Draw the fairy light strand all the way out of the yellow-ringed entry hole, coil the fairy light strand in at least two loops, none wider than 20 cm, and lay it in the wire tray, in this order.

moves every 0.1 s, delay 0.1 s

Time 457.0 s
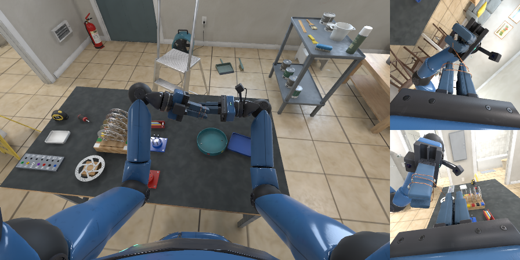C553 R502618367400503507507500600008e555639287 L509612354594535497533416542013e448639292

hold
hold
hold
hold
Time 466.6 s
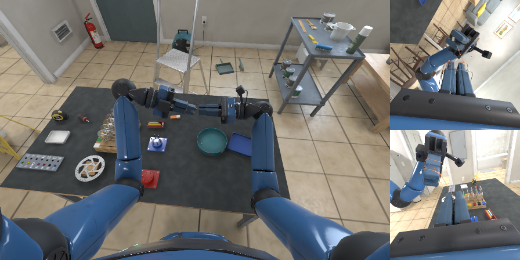C553 R502618364400503507507500600008e555641284 L498608354594535497533415542007e444638294

hold
hold
hold
hold
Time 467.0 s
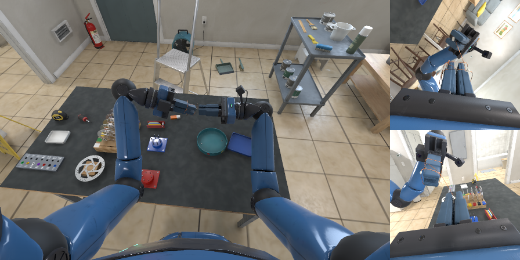C553 R502618364400503507507500600008e555641284 L498608354594535497533415542007e444638294

hold
hold
hold
hold
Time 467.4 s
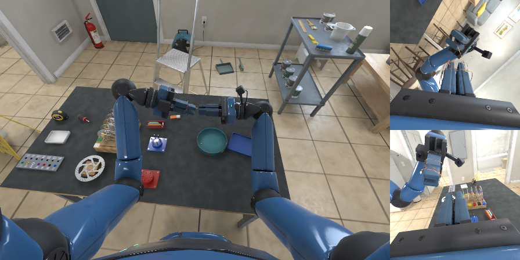C553 R502618364400503507507500600008e555641284 L498608354594535497533415542007e444638294

hold
hold
hold
hold
